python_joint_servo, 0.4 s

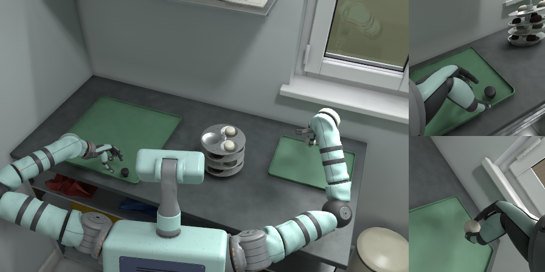R joints 73 79 -7 86 107 -114 53, 635 -434 128, 1 -1 -100, 100 -2 1, 16, tips 13 20 104, 13 60 105, 6 37 54. L joints 83 119 -55 126 140 -46 30, 490 268 68, -13 -46 -88, -97 26 0, 33, tips 13 -8 104, 13 -70 105, 5 -36 62. Torso joints 65. Base. Camera -476 -177 1155, 73 9 -68, 12 -99 0
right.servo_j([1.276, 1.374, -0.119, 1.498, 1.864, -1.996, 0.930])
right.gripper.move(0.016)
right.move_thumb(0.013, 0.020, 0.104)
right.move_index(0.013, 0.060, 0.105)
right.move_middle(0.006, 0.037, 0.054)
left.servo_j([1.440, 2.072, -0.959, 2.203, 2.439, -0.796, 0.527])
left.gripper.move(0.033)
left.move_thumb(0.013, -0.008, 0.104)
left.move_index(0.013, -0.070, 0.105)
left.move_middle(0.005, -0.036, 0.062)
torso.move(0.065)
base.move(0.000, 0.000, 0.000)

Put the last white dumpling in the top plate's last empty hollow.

right.servo_j([1.423, 1.410, -0.231, 1.717, 2.091, -2.084, 1.127])
right.gripper.move(0.001)
right.move_thumb(0.014, 0.026, 0.103)
right.move_index(0.014, 0.053, 0.103)
right.move_middle(0.006, 0.038, 0.053)
left.servo_j([1.441, 2.073, -0.958, 2.203, 2.440, -0.797, 0.527])
left.move_index(0.013, -0.071, 0.105)
